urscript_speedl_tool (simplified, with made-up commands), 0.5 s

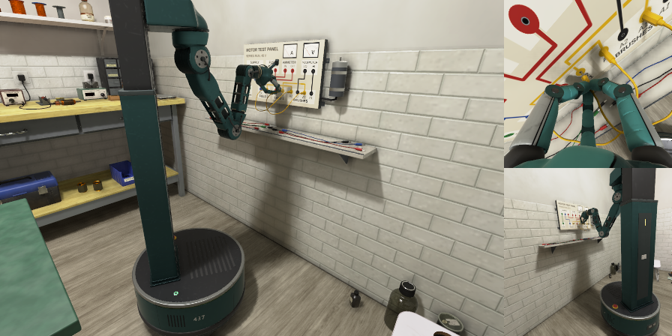R 132 117 1401, 66 59 46, -18 72 -67, 3, tips 0 -5 150, 9 5 152, -12 7 152. Base. Camera 1133, 0 37 93, 100 -1 0

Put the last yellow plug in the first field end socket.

speedl(in_tool([0.000, -0.005, 0.008, 0.00, 0.00, 0.00]), a=5)
rq_move(255)
set_thumb([0.000, 0.000, 0.000])
set_index([0.000, 0.000, 0.000])
set_middle([0.000, 0.000, 0.000])
set_base([0.000, 0.000, 0.000])
